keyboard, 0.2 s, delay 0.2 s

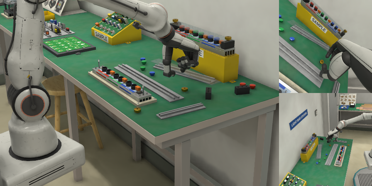R 130 614 1594, 2 100 3, 76 -3 65, 17, tips 25 40 154, 24 94 156, 9 62 105, -14 57 92, -30 56 84. Base. Camera 688, -1 39 92, 100 3 0

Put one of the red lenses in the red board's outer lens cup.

> d47 f2 w7 e2 x1 ring 0 0 1
